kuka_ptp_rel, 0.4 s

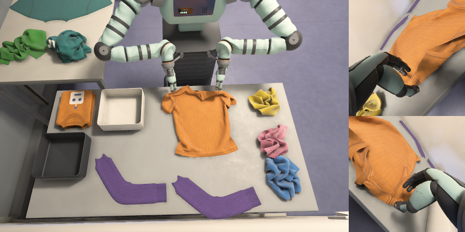R joints 56 51 -89 138 43 -108 133, 334 -115 827, 5 0 -100, 99 12 5, 35, tips 13 16 104, 18 63 105, 3 63 105. L joints 55 53 -89 139 40 -105 130, 335 125 826, 5 0 -100, -99 13 -5, 35, tips 12 -16 104, 18 -63 105, 4 -63 105. Torso joints 256. Base. Camera 965 -98 1797, -42 -1 -91, 3 100 -3

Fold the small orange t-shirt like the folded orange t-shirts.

R: PTP_REL {A1 4.89, A2 2.15, A3 6.21, A4 2.21, A5 16.28, A6 -1.49, A7 -0.15}
R: GRIP(41.2)
R: SET_thumb({thumb_x -0.4, thumb_y -3.1, thumb_z 0.0})
R: SET_index({index_x 0.0, index_y 2.9, index_z 0.0})
R: SET_middle({middle_x 0.0, middle_y 2.9, middle_z 0.0})
L: PTP_REL {A1 5.17, A2 2.18, A3 5.98, A4 2.24, A5 16.70, A6 -1.67, A7 -0.36}
L: GRIP(41.7)
L: SET_thumb({thumb_x 0.4, thumb_y 2.9, thumb_z 0.0})
L: SET_index({index_x 0.0, index_y -2.5, index_z 0.0})
L: SET_middle({middle_x 0.0, middle_y -2.9, middle_z 0.0})
